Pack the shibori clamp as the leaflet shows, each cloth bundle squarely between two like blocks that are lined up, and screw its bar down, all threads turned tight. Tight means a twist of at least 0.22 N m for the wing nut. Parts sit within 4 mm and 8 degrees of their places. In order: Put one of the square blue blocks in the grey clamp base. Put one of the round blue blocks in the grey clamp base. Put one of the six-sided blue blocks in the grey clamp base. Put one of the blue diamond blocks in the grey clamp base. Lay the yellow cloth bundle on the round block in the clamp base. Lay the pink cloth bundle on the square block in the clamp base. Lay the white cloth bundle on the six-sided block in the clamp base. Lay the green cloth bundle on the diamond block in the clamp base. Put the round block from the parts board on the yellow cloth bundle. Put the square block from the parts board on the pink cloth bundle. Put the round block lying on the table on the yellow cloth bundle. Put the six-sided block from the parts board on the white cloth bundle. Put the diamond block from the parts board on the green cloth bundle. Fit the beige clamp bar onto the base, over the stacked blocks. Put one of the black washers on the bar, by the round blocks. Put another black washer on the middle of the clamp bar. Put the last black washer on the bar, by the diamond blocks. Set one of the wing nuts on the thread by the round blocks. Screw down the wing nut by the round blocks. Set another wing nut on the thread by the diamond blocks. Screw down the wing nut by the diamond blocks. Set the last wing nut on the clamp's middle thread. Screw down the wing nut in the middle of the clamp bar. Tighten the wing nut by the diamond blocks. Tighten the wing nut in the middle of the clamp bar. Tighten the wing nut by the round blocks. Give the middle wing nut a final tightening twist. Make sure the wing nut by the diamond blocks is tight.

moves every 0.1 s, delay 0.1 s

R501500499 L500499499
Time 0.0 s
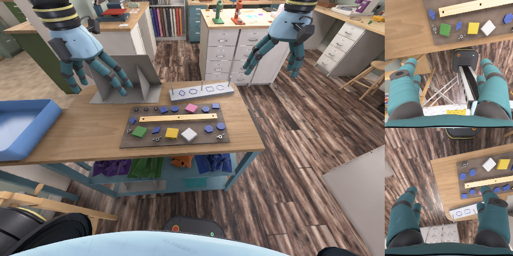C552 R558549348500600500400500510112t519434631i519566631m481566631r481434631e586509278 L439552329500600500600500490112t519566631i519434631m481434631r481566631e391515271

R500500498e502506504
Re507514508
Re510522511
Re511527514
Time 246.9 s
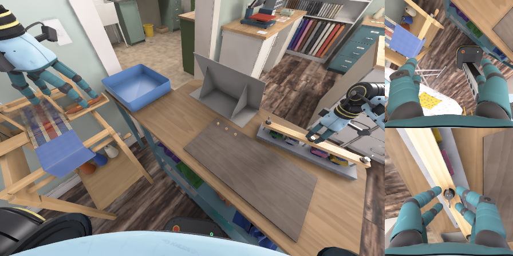C552 R632616334500600500418500442024t519480631i519520631m481520631r481480631e622561258 L419552318500600500600500490112t519566631i519434631m481434631r481566631e379531262

R485481508500481500500
R479488513500471500500
R474496515500462500500t500503499i500495499m500495499r500504499
R473499516500456500500t500511496i500483494m500483494r500516494
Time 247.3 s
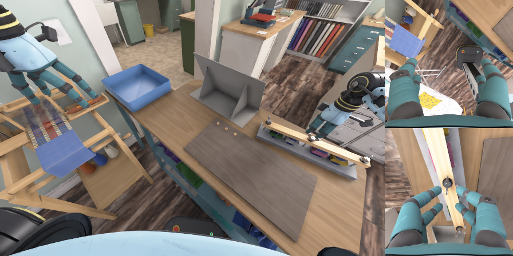C552 R627609337500600500433500426025t519480631i519521631m481521631r481480631e621559260 L419552318500600500600500490112t519566631i519434631m481434631r481566631e379531262

R472501516500452500500t500505499i500493498m500492498r500507498
R473501516500451500500t500512496i500483493m500482493r500517493
R474501515500450500500t500496502i500506503m500507503r500494503
R475501515500450500500m500508503
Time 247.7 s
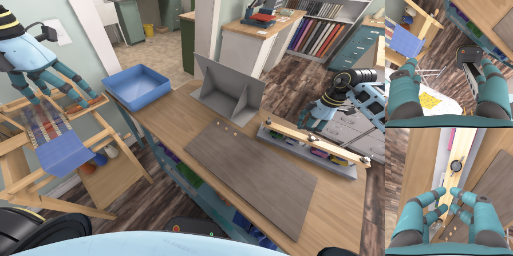C552 R619610343500600500478500402001t519490628i519507627m481507627r481493627e618560265 L419552318500600500600500490112t519566631i519434631m481434631r481566631e379531262

R475501514500450500500r500490504
R476501514500450500500
R476501514500450500500
R476501514500450500500
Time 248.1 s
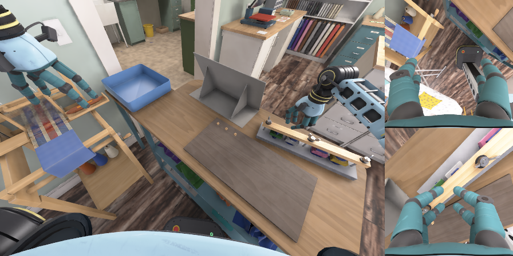C552 R611610347500600500533500406017t519483631i519516631m481516631r481484631e615560270 L419552318500600500600500490112t519566631i519434631m481434631r481566631e379531262

R475501515500450500500i500501500
R474501516500450500500
R473501516500451500500
R472502516500454500500
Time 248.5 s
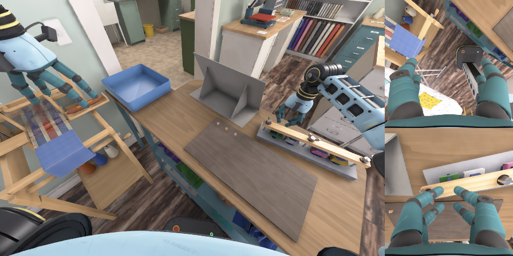C552 R604611352500600499573499432017t519483631i519517631m481517631r481483631e611560276 L419552318500600500600500490112t519566631i519434631m481434631r481566631e379531262

R474502515501459501500
R476502514501466501500
R482501510501475500500
R489501506
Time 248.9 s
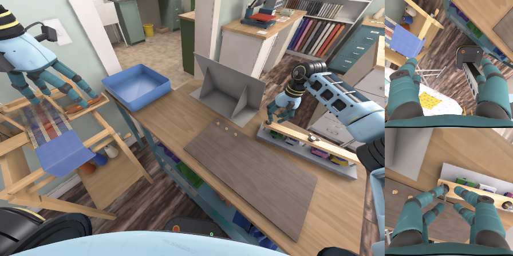C552 R595612357500600500597500476018t519483631i519517631m481517631r481483631e606560281 L419552318500600500600500490112t519566631i519434631m481434631r481566631e379531261

hold
R499500500500498500500
hold
hold
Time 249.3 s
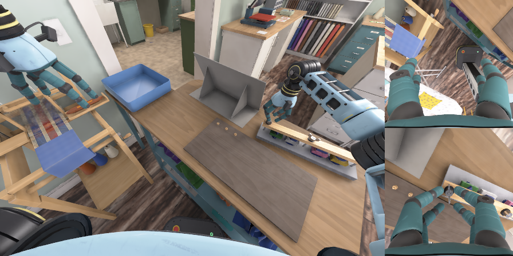C552 R593612359500600500599500485018t519483631i519517631m481517631r481483631e604560282 L419552318500600500600500490112t519566631i519434631m481434631r481566631e379531261

hold
R500506498
R501512498500499501500
R501515497
R501514498t500504500i500495500m500496500r500504500
